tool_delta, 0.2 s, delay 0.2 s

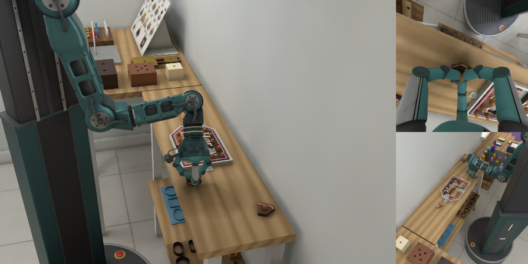R 5 830 1016, 0 100 0, -14 0 99, 8, tips 0 -13 134, 10 6 134, -10 6 134. Base. Camera 856, 1 54 84, 100 -3 0

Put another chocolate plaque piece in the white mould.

R460576475500500439492t500506496i490494492m510494493 B500500500
